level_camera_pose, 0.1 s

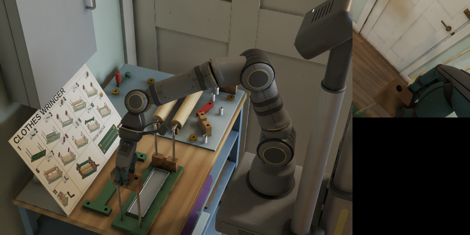R -142 1034 954, -1 100 -1, -42 -1 -91, 17, tips 13 21 104, 18 50 106, 4 52 106. Base. Camera 1249, -1 65 76, 100 1 0
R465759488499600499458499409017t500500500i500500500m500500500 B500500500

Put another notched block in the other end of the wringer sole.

R464761488499600499458499409002t502516496i499489497m500496498
